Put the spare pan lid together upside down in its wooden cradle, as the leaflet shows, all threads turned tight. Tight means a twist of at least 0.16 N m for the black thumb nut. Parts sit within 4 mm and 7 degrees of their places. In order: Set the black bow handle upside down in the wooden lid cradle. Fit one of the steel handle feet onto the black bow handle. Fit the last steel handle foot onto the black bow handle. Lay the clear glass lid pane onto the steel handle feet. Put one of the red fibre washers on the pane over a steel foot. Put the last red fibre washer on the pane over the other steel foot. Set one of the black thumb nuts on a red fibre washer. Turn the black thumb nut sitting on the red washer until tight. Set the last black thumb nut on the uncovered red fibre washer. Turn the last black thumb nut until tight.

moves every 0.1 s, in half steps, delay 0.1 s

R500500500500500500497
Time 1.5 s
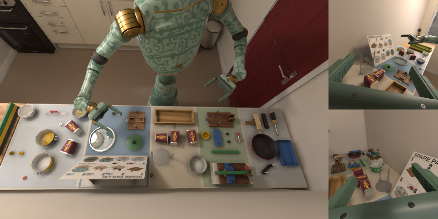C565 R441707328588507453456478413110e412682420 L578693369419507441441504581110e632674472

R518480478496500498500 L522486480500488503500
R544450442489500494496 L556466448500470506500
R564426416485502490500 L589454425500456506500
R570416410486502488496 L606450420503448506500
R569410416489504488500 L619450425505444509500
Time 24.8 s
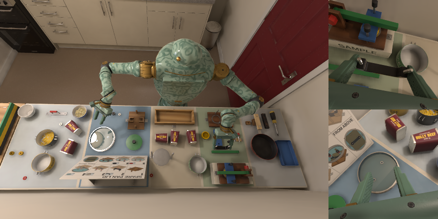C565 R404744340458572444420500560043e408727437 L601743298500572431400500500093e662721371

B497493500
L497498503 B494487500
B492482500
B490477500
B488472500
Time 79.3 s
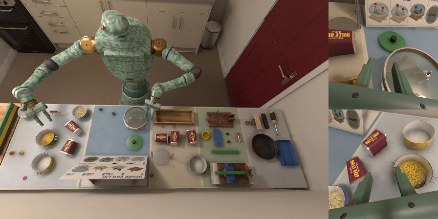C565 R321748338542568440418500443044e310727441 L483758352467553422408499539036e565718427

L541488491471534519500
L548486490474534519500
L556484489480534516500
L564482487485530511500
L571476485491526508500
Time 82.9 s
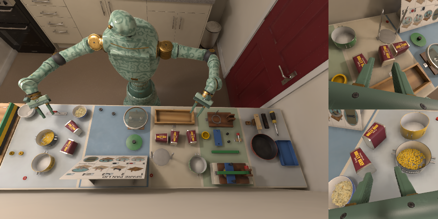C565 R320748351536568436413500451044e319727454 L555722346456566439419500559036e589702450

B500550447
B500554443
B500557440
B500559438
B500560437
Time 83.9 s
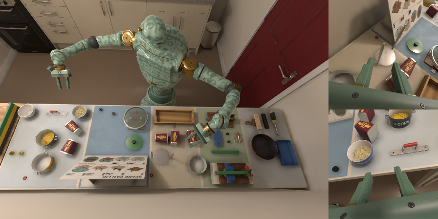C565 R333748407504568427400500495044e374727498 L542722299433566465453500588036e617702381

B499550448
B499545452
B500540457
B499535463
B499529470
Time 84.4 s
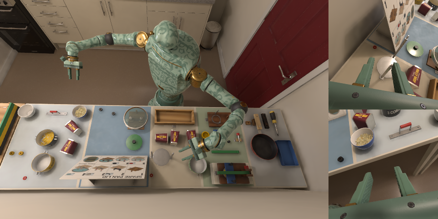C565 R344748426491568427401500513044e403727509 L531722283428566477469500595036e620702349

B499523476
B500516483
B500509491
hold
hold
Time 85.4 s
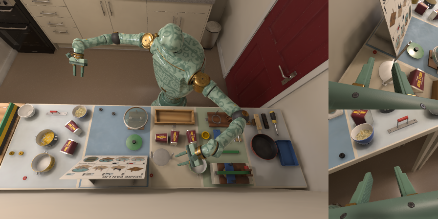C565 R350748433486568428402500519044e415727512 L527722277427566482476500597036e619702335

L466532447500510500500
L458544441500510500500
L455554452500508500500
L454564466497506500500
L454572480
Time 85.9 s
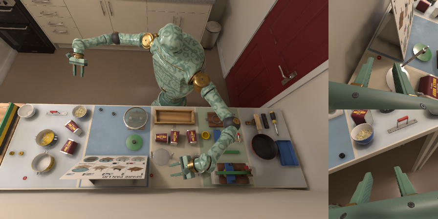C565 R350748432486568428402500519044e415727512 L518731265426566488483499599039e606706326

L455574490500502500500
L458576496
L458574499
L458574499497502500500
L460572499
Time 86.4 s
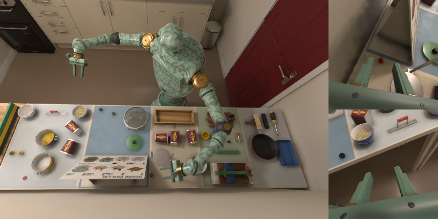C565 R350748433486568428402500519044e415727512 L505752262425566490486499599039e596713322

L465570497
L468564497500500500500
L469560499
L472556499
L476548498
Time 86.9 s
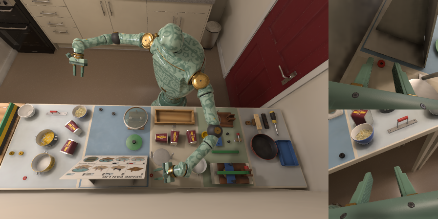C565 R350748433486568428402500519044e415727512 L495770262425566491487500599039e585721320

L482536498
L492522500
hold
hold
hold
L500498500500500500495
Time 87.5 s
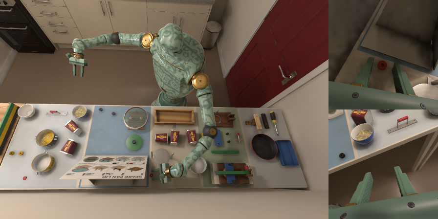C565 R350748433486568428402500519044e415727512 L492777261425566490487500599039e580726320

L497502500
L493506501
L493508501
L493508501
L493508501
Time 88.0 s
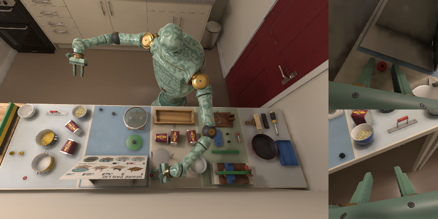C565 R350748433486568428402500519044e415727512 L491778261425566490487500599034e579726320

L492508500
L493508498
L494508500
L499508501
L500510500
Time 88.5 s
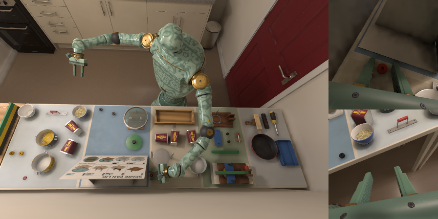C565 R350748433486568428402500519044e415727512 L489781261425566490487500599034e576728320

L500510500
L500510500
L500500500
hold
hold
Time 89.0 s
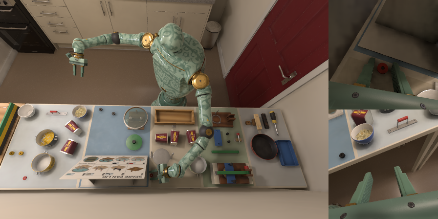C565 R350748433486568428402500519044e415727512 L489782261425565490487500599034e575729321

hold
hold
hold
L501498501
L501498501500500500483
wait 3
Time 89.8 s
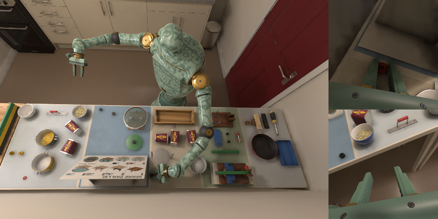C565 R350748433486568428402500519044e415727512 L489782261425566490487500599020e575728321

hold
L500500500500500500496
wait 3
L507478502
L515454502
L531434504
L541424506
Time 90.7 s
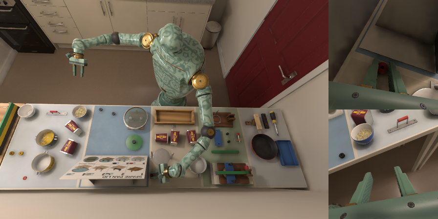C565 R350748432486568428402500519044e415727512 L490778261425566490487500599019e578726320

L548418507
L551414507
L554410505500500500500
L555406503500498500500
L555402503
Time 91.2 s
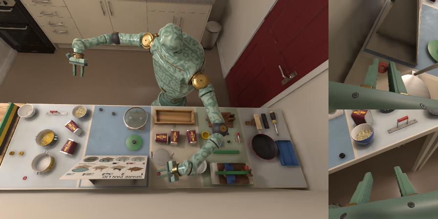C565 R350748433486568428402500519044e415727512 L503756263425566490486500599019e593716321

L554404505500498500500
L555406512501496501500
L559412522501494501500
L561422542500492500500
L558436556500490500500
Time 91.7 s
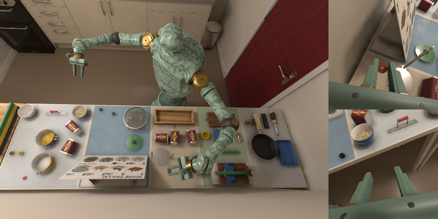C565 R350748432486568428402500519044e415727512 L517732265426565487482500598019e606707326

L546458555500490500500
L531476542500494500500
L515490522
L504498507503500500500
hold
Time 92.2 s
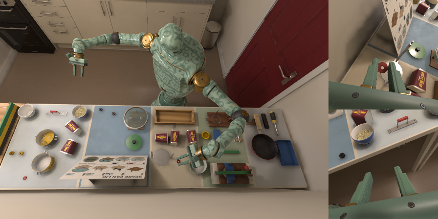C565 R350748433486568428402500519044e415727512 L528722276427565481475501597019e619702336

hold
hold
B500498502
B500493507
B501488512
B501484517
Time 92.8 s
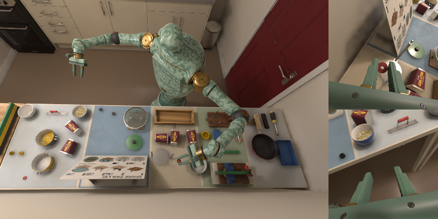C565 R349748432486568428402500518044e414727512 L529722277427566481475500597019e619702337

B501479521
B502474526
B502470531
B502466535
B503461539
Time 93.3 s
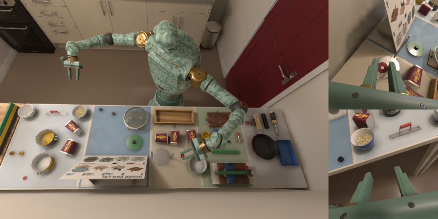C565 R342748424493568427400500510044e400727509 L534722284429566475467500594019e620702352

B504457544
L499498501 B504454548
B504451551
B505447553
B505444556
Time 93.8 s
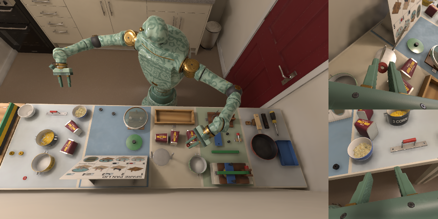C565 R333748408503568427400500495044e375727500 L543722298433566465453500588019e617702381

B506442560
B506440562
B506438563
B506436565
B507435566
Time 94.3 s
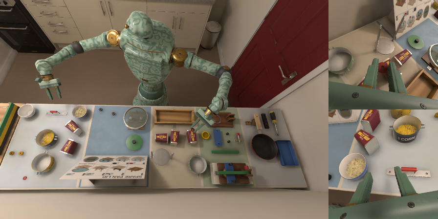C565 R322748380521568430404500472044e343727481 L552722324443565450434500575019e605702418

B507434568
B507433569
B507434568
B507433569
B507434568
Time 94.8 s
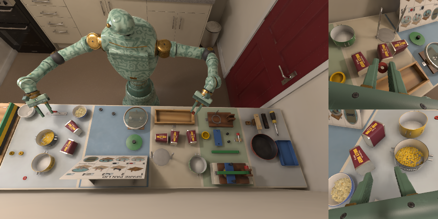C565 R318748353536568436413500451044e314727453 L555722349456566439419500558019e583702457

B507435567
B506436565
B506437564
B506439562
B506442560
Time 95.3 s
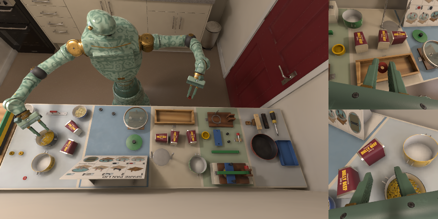C565 R322748319552568448429500429044e292727418 L551722379474565429406500534019e553702488

B505445557
B505447554
B504450551
B504453548
B504457544
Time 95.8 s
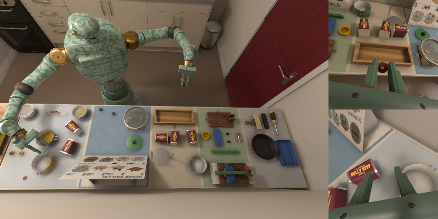C565 R330748295561568460445500416044e282727386 L542722401489565425401500514019e522702508

B503461540
B502465536
B502469531
B502473527
B502478522
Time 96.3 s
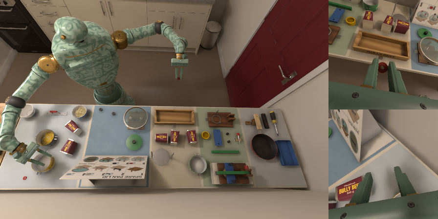C565 R339748279566568469458500409044e278727362 L534722415500566424400500500019e499702517

B501483517
B500488513
B500493508
hold
hold
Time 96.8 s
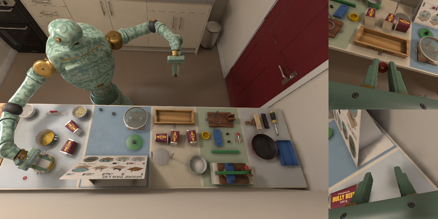C565 R344748273568568473463500407044e278727352 L530722420505566425400500494019e488702520

hold
hold
hold
hold
R497500500
